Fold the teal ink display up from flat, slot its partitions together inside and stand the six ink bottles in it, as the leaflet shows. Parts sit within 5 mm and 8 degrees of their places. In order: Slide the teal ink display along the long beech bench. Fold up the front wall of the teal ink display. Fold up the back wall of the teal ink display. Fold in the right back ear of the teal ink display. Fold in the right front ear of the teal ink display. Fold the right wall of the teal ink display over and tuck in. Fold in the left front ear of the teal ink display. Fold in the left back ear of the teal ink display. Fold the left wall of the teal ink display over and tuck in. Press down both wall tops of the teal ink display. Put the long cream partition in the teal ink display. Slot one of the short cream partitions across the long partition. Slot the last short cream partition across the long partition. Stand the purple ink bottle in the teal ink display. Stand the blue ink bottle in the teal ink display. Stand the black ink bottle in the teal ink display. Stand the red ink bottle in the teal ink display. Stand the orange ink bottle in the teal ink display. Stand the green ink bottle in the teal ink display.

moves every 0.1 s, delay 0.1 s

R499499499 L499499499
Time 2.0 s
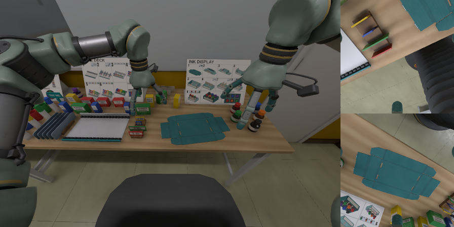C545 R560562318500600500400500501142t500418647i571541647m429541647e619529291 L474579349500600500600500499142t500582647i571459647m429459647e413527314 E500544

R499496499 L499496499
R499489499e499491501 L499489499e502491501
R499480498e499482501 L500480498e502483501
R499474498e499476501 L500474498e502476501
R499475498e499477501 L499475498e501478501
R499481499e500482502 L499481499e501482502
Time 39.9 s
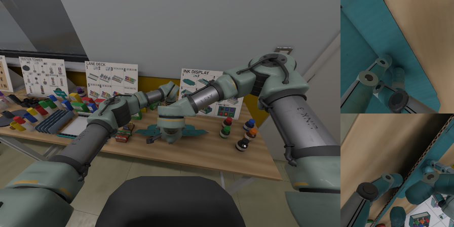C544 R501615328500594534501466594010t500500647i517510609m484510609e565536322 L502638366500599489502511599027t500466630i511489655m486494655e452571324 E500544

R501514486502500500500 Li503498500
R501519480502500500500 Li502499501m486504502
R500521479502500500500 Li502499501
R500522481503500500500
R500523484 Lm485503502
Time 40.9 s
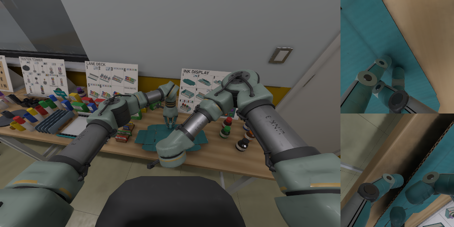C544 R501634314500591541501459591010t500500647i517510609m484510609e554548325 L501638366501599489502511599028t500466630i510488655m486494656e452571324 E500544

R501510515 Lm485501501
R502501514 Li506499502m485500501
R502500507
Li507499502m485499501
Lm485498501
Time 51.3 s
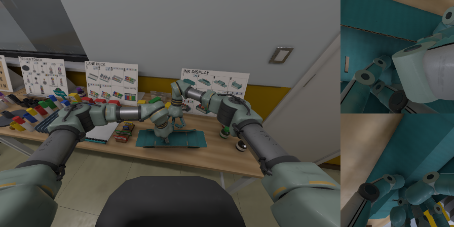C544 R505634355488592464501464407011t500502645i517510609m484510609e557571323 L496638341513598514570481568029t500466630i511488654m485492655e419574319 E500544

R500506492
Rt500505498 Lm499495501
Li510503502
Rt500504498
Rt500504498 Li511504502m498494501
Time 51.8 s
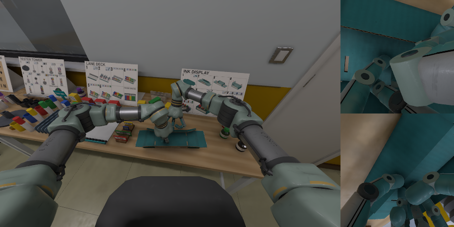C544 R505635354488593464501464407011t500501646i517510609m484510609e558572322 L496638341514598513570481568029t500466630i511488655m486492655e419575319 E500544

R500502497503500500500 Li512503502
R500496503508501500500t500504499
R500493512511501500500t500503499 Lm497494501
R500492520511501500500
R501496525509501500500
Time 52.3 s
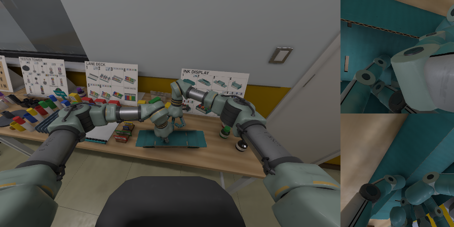C544 R504633358488596473501473404013t500504645i517510609m484510609e560572323 L496638341513598514570481569028t500466630i512488655m486492655e419575319 E500544

R501499525508501500500t500499500 Li512503502
R508491523508513498500t500499501 Lm496494501
R518476518507529494500t500498501
R535472512505543493500t500497502
R547481506503548494500t500497501
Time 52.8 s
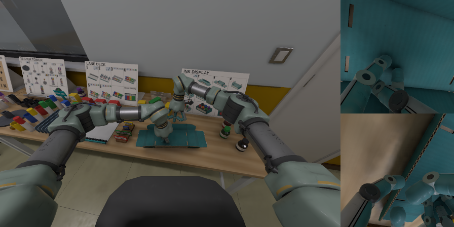C544 R509627368489599488477486404012t500503645i517510609m484510609e561568323 L496638341514598514570481569028t500466630i511488655m485492655e420575319 E500544

R558493503502549496500
R562501501501549498500 Lm497495501
R552515499501541499500
R536530497500529499500e527528485 Lm498495501
R517531481498527500500 Li513503502m497494502
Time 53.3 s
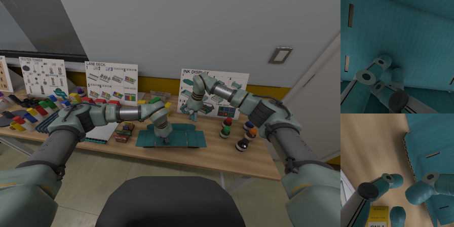C544 R533628369489599500418491444010t500500646i517510609m484510609e585570318 L495638341513598514570481569029t500466630i511488655m485492655e419575319 E500544

R504519459496535500500 Lm497495502
R490505451496540500500 Li513504502
R478500457496538500500 Li512504502m497495501
R467500474497526500500 Lm495494501
R461500489498513500500
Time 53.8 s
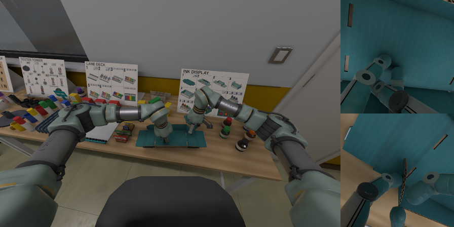C544 R531634353489599501401489495010t500500647i517510609m484510609e593582311 L495638341513598514570481569028t500466630i512488655m487492655e419575319 E500544

R462500504 Li512504502m496495501
R469500514 Lm494494501
R480501515
R490500510 Li513504502
R502486500e502486504 Lm496495501
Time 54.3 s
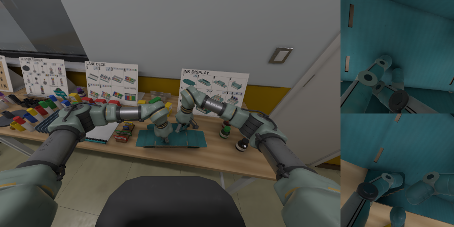C544 R517635355490599500401490502010t500500647i517510609m484510609e581584316 L496638341513598514570481569028t500466630i510489655m485492655e420575319 E500544

R510467493 Li514503502m495494502
R512465491 Li515503502
R507479494
Li515503502m495494502
hold
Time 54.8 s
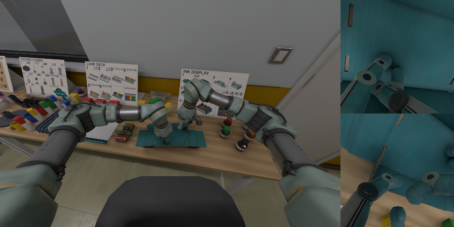C544 R519625353490599501401490502010t500500646i517510609m484510609e585576317 L495638342513598514570481569028t500466630i511488655m486492655e419575319 E500544

hold
Li514504502m496495501
Li513504502m493494501
hold
R505500489 Li513505502m493493502
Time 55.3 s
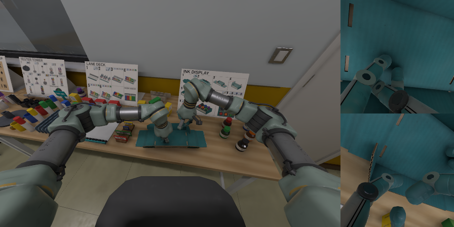C544 R519624353490599501401490501010t500500646i517510609m484510609e585576317 L496638341513598514570481569028t500466630i511488655m486492655e419575319 E500544

R515501470 Lm493494502
R524501453
R528501445 Li514504502m494494501
R528502443 Lm492493501
R528504444 Lm492493501
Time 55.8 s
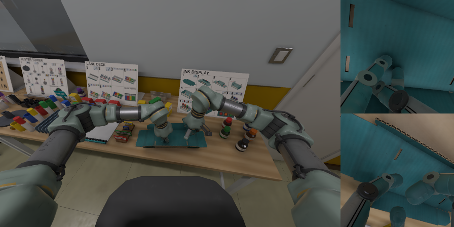C544 R527625336490599501401489501010t500500646i517510609m484510609e596579311 L495638341513598514570481569028t500466630i511489655m486493656e419575319 E500544

R523512454 Lm492493501
R515525471 Li515503502m491493501
R507529500 Lm491493501
R501520532 Lm491493501
R492507549 Li513504502m490493501
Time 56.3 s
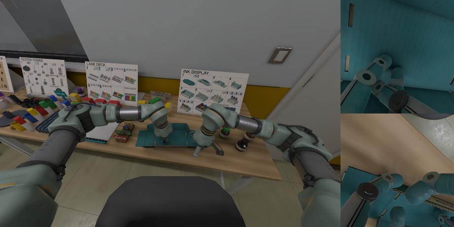C544 R535634324489599501401489502010t500500646i517510609m484510609e607585302 L495638342513598514570481569028t500466630i511489655m486492656e419575320 E500544

R480501546 Lm490493500
R469499530 Li512505502
R462499514 Li512504502m489493500
R463499500 Lm488494501
R468500488 Li511500502m492496501
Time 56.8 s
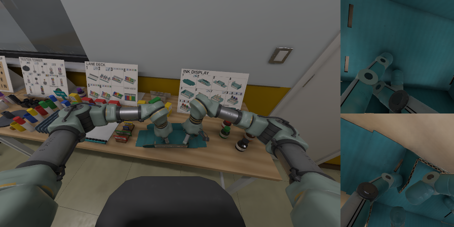C544 R524634338490599500401490501010t500500647i517510609m484510609e595585309 L495638342513598514570481569030t500466630i513492655m483490654e419575319 E500544

R478500485 Li511499502m493496502
R488500489 Li511498502m494496502
R499490498
R508471506 Li511497502m495497502
R524464513500500502500 Li511496502
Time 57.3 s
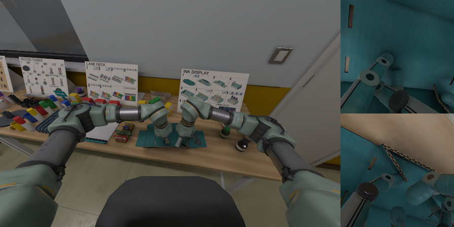C544 R517633335490599501401490501010t500500647i517510609m484510609e588586312 L495638342513598514570480568030t500466630i512492655m483490654e419575319 E500544

R544474516500500505500 Li511495502m495498502
R559490516499500508500 Li511494502m495498502
R566498516499500510500
R563504515500500511500 Li510493502
R556513513500500512500 Li509493502m490497503
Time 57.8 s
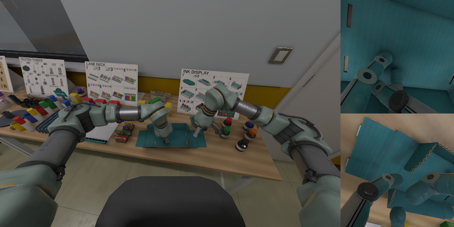C544 R538624342479598500402479501010t500500646i517510609m484510609e605580305 L496638341514598514570480568030t500466630i514491655m485490655e419575319 E500544

R545524509500500513500 Li509493502
R535532505500500514500 Li508492502m492500502
R523529502501500512500 Li507492502m492501501
R511517501 Li507492502m491501501
R502505500
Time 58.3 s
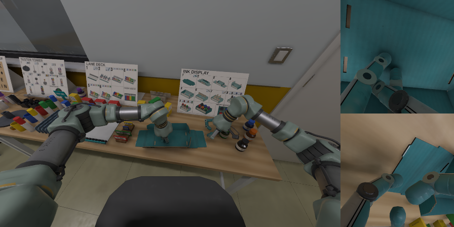C544 R556635345460592500408460501010t500500646i517510609m484510609e619587288 L495638342514598514571480568029t500466630i513490655m486490656e419575319 E500544

R499500500 Li508491502m491501501
Li509490502m491501501
Li509489502m492502501
Li507490502m490502501
Li506490501
R498499500
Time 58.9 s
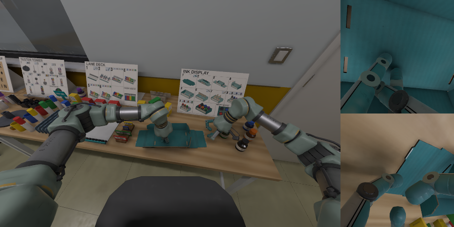C544 R556636344459591501409459501010t500500646i517510609m484510609e620588287 L495638342514598514571480568029t500466630i513490656m485490656e419575319 E500544

Li509488502m490503500
R498499500 Li508488502m489502500
Li508487502m490503500
Lm495497500
Lm499495501
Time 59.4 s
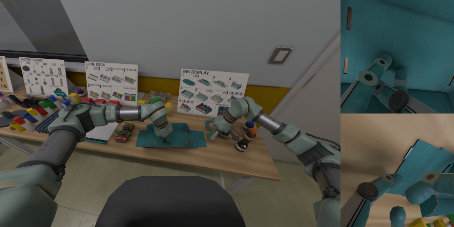C544 R556636344459591501409459501010t500500646i517510609m484510609e620588287 L495638342513598515571480568031t500466630i512489655m481496656e419575319 E500544

R499501500 Li509488502m500494501
R498508500500500501500 Lm502497500
R498516500500500502500 Li509488502m502497500
R498517500 Li509488502m502497500
R497512500 Lm501496500
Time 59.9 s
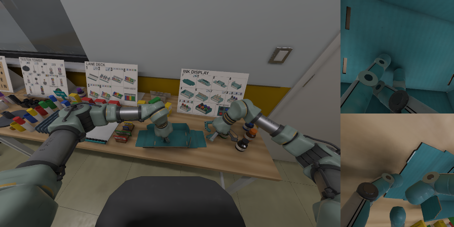C544 R555640344458591501409458501010t500500646i517510609m484510609e619590286 L496638342514598515571480568031t500466630i513488656m483493656e419575319 E500544

R495506500 Li511487502m502496500
R492502500 Lm502496500
R490500500 Lm502495499
R489500500t500498502 Li510487501
R491498500500500501500 Lm503497499
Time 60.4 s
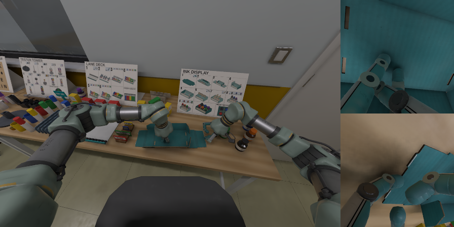C544 R553642345458591501409458501010t500501646i517510609m484510609e618592287 L496638342514598515571480568030t500466630i513488656m485491655e419575319 E500544

R492498500499500503500t500499501 Lm503500499
R493497500499500506500 Li508488501m499499500
R494496500500499508500 Li509487501m499500500
R495495500500499508500t500504498 Li508488501m499500500
R496495500500500508500t500506497 Li510487501m501501500
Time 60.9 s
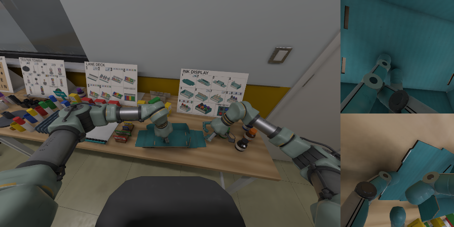C544 R552640345452588501412452501013t500494649i517510609m484510609e618593286 L495638342514598515571480568030t500466630i513488656m485490655e418575319 E500544

R495493500500500507500 Lm498499501
R494492499500500506500t500509496 Lm498500501
R493491499t500510495 Li510486501m499501501
R491491499 Li510486501
R489490499500499500500t500512494 Li510486501m501503500
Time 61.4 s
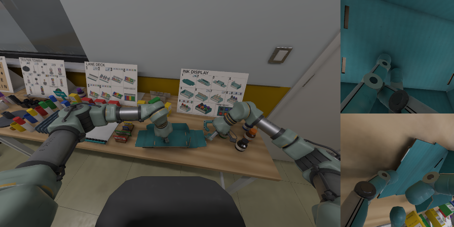C544 R551637345445584501416445502014t500493650i517510609m484510609e619593284 L495638342514598514571480568029t500466630i513488656m486491655e418575319 E500544

R487489499500499498500t500513493 Lm499502500
R484490499500499495500t500514493 Li510485500
R482492499500500494500t500513493 Li510485500m498502500
R484496499t500509495 Li510485500m497503500
Li510485499
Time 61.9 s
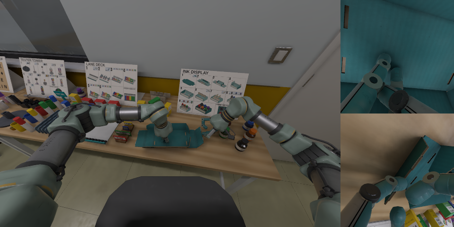C544 R548633345450587501413450501014t500506643i517510609m484510609e617591288 L495638342514598515571480568029t500466630i513488656m487491655e418575319 E500544

Rt500495503 Li512483500
Rt500492505 Li514482500
Li513483500m499499500
Rt500496502 Li510484500
Rt500498501 Li509484501
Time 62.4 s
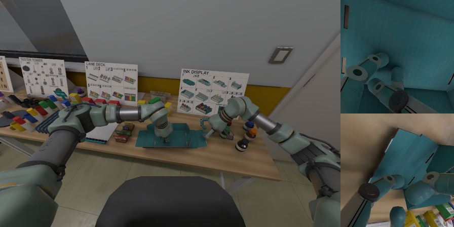C544 R547633345451587501413451501011t500502646i517510609m484510609e617591288 L496638342514598514571480568030t500466630i517486653m488493654e419575319 E500544

R502501500500500498500 Lm495500502
R509504500500500497500 Li506487503m494500502
R515507500500500495500 Lm494499502
R518508500500500495500 Li506489503m496501501
R515512500500500495500 Li507489503m494499501
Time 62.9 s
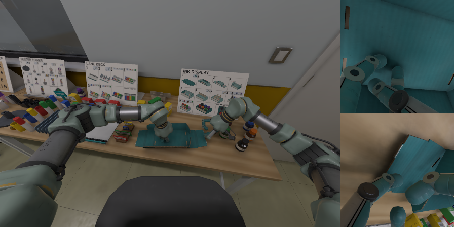C544 R551635344455589501411455501010t500500647i517510609m484510609e618590288 L496638342514598514571480568031t500466630i515484653m488494655e419575319 E500544

R510518500499500496500 Li507490504m494498501
R499519500499500496500 Li507490503m494498501
R487511500500500495500 Li507491503m494498501
R479503500501500495500 Li508492503m494497501
R477497500500500494500
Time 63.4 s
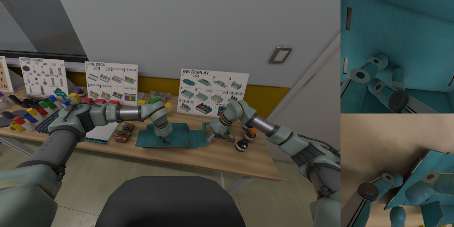C544 R552642344461592500408461501010t500500647i517510609m484510609e617591288 L495638342513598515571480568032t500466630i513484654m484493656e419575319 E500544

R480491500500500495500 Li508493502m496497500
R484482500500500494500 Li509493502
R484474500500500495500 Li509494502m499498500
R480469500500500495500 Lm496496501
R474468500500500494500 Li509495502m497497501
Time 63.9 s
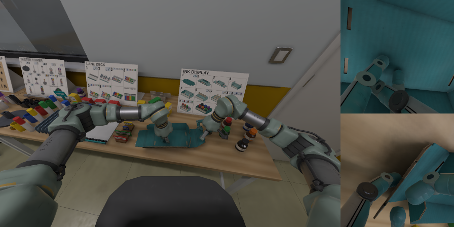C544 R544635345470595501405469502011t500498648i517510609m484510609e612588295 L495638342513598515571480568033t500466630i512485656m481491655e419574319 E500544

R469470500500499493500t500503498 Li512494502
R465476500499499492500t500504498 Li512495502m498498501
R463483500499500492500
R463490500500500492500t500504498 Li512496502m499498501
R466496500500500493500 Lm501499500
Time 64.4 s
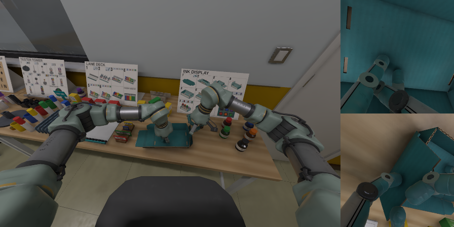C544 R530624345481598500402481501010t500499647i517510609m484510609e601580307 L496638342513598515571481568033t500466630i512485656m482491656e419574319 E500544

R482500500t500504498 Li512496502m502499500
R507500500500500499500t500503498 Li512496502m503499500
R529500500500500502500 Li512496502
R540501500500500503500 Li512496502m503499500
R544501500500500503500 Li512496502m502498500
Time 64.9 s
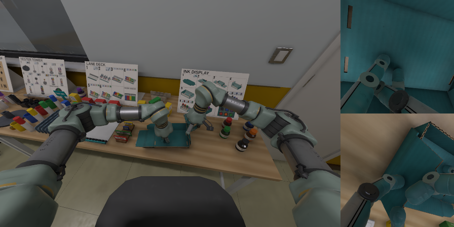C544 R530624345484599500401484501011t500503645i517510609m484510609e597578311 L496638342513598515570481568031t500466630i513487656m484492656e420574319 E500544

R545500500t500499500 Li512497502m502499499
R538494500502490499500t500498501 L499502500499498499500m503500499
R524485500504471496500 L499480503498496499500m501500500
R511476500506455494500t500498501 L495465506496486498500m498500500
R504470499507448493500t500499501 L489460506493472499500i500499500
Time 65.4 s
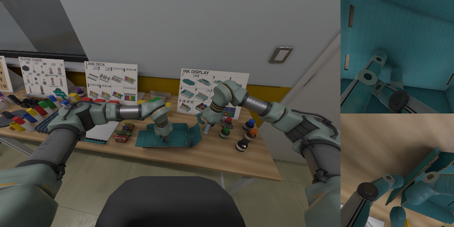C545 R546621344485599500403485479010t500501646i517510609m484510609e610574302 L495634342512598513568482571035t500466630i522485657m486491656e419573319 E500544

R503475497505457494500 L483471502490460501500i494501499
R501485497503476496500 L482479502490455502500i493502499
L482484503491453504500i493503499
R500499499500499500500 L482487505491453505500i494503499
L485490504493462504500i497501499
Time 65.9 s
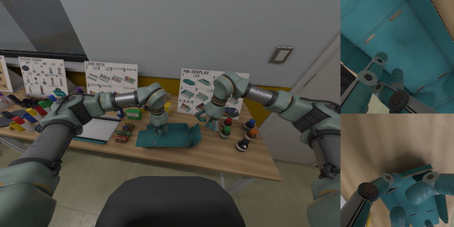C545 R548614344492600500423494437010t500500647i517510609m484510609e610563304 L488623344504600504510495599032t500466630i516486657m485492655e419567320 E500544

L491494501496479503500i500499500
L496497499499493501500
Li502499500
Li503499500
hold
